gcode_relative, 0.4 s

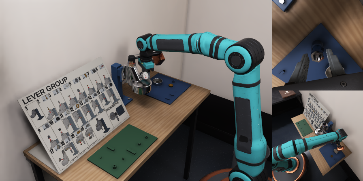R 736 122 80, 0 0 -100, 99 -17 0, 38. Base. Camera -399 919 906, 70 -45 -55, -55 -84 -1

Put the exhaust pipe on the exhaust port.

G91 G1 X-0.5 Y0.2 Z-6.6 A0.0 B0.0 C0.0 S0.4
